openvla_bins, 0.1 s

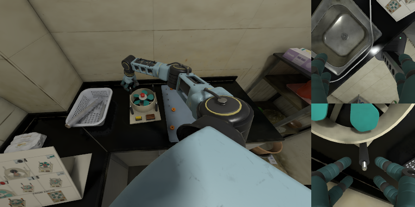R -194 -127 784, -22 46 86, -71 53 -46, 37, tips 19 -27 131, 19 27 131, -19 26 131, -19 -26 131. L -395 361 56, 0 62 78, 67 -58 46, 112, tips 19 66 131, 19 -66 131, -19 -66 131, -19 66 131. Base. Head -48 51. Camera 639, 0 -62 -78

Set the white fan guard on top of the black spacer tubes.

144 129 120 126 129 127 86 128 128 128 128 128 128 128 128 128 128 128 128 128 128 128 128 128 128 255 128 128 128 128 128 128 128 128 128 128 128 128 128 128 128 128 128
